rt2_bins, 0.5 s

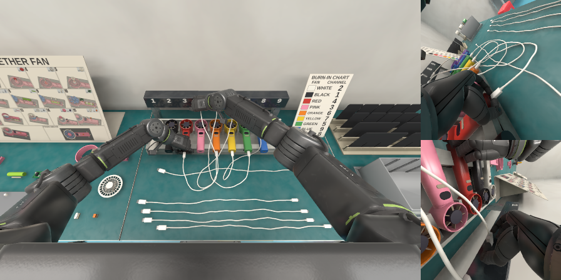R 676 46 141, 69 1 -73, -8 100 -6, 13, tips 14 21 90, 14 58 92, 5 37 62, -8 33 55, -18 33 50. L 498 113 44, 13 -2 -99, 10 100 -1, 6, tips 18 -27 89, 15 -52 92, 6 -38 52, -9 -37 47, -19 -35 42. Base. Head 0 56. Camera 126 1 695, 56 0 -83, 0 -100 0

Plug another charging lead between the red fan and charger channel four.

0 128 128 128 128 128 128 212 128 128 128 128 128 128 128 128 128 128 128 128 128 128 128 127 128 128 128 121 128 226 128 128 128 128 129 128 128 128 128 128 128 128 128 128 128 128 128 128 128 128
